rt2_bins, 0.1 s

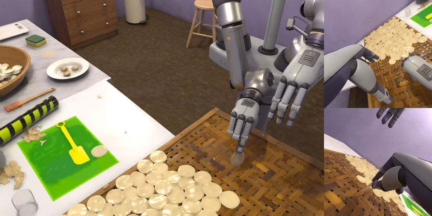R 590 253 84, 62 18 -77, 74 21 64, 0, tips 17 42 139, 23 57 139, 5 35 91, -11 29 72. L 531 329 247, 0 0 -100, -100 -7 0, 106, tips 17 12 136, 28 -115 137, 5 -116 138, -18 -116 134. Camera 1158 532 710, -54 -56 -62, -71 71 -2

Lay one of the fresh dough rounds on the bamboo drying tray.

0 123 144 124 127 128 132 255 128 128 128 128 128 128 128 128 128 128 128 128 128 128 128 128 128 128 0 128 128 128 128 128 128 128 128 128 128 128 128
